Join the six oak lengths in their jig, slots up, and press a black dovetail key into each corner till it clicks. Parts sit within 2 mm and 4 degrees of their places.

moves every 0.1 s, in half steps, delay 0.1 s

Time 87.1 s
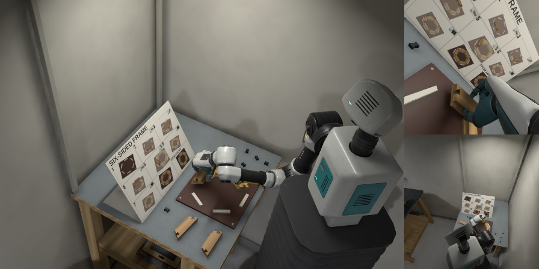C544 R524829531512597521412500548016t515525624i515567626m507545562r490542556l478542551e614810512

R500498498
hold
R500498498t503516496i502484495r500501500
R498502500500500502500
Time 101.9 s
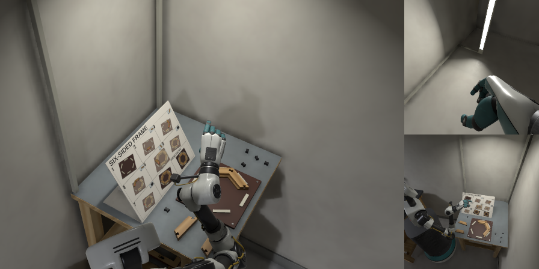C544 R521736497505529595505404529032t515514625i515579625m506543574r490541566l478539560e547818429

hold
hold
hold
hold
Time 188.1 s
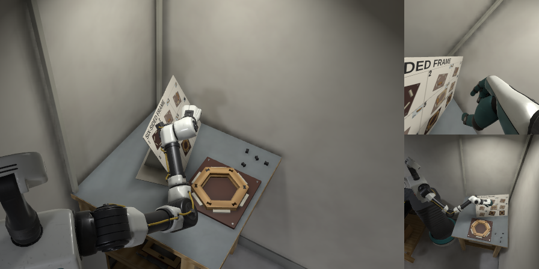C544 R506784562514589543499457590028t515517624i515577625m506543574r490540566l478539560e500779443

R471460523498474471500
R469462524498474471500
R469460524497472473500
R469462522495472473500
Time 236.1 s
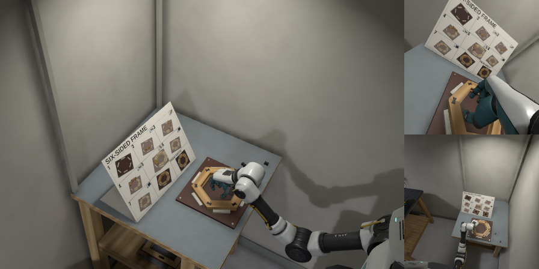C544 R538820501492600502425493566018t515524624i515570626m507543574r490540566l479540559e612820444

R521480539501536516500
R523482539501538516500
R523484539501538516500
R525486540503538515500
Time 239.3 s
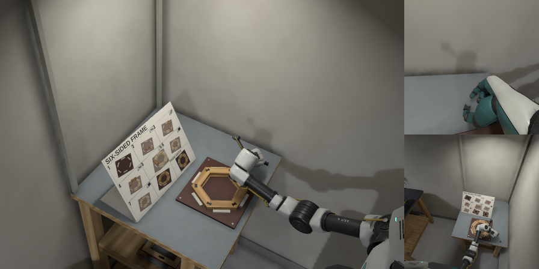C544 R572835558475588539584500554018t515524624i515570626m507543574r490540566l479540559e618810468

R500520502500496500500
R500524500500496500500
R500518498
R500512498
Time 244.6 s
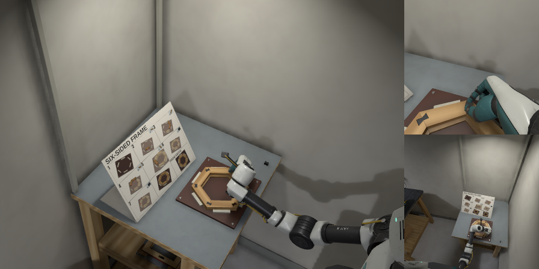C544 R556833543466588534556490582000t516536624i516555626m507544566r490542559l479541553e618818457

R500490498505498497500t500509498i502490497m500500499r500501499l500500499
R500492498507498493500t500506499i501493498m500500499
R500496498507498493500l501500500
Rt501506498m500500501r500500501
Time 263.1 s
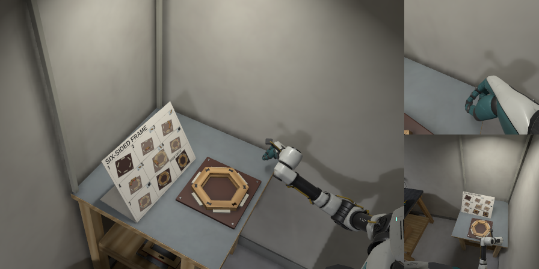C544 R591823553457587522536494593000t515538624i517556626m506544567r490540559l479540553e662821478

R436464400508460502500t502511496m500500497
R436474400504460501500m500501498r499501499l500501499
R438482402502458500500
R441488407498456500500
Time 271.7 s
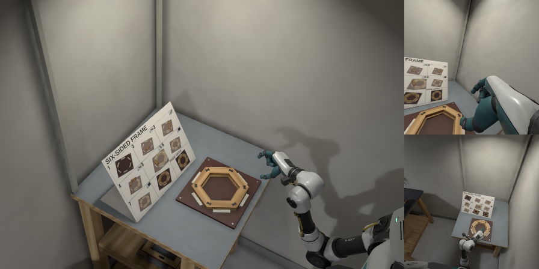C544 R576785506443574535486449585040t515509624i515585625m506543574r490540566l479539560e635834446

R517468505
hold
hold
hold
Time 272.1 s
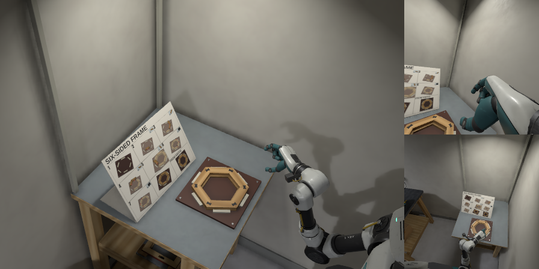C544 R581777508443570544493443582040t515509624i515585625m506543574r490540566l479539560e634832450

hold
hold
hold
hold
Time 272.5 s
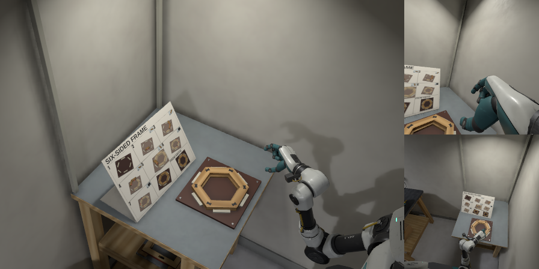C544 R581778508443570544493443582040t515509624i515585625m506543574r490540566l479539560e634832450

hold
hold
hold
hold
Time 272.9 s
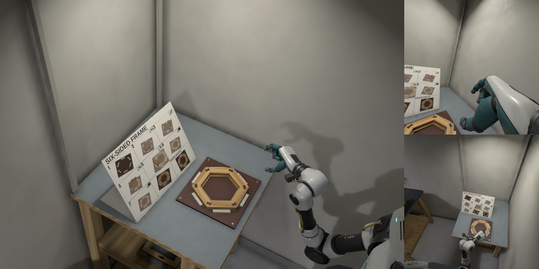C544 R581778508443570544493443582040t515509624i515585625m506543574r490540566l479539560e634832450

done
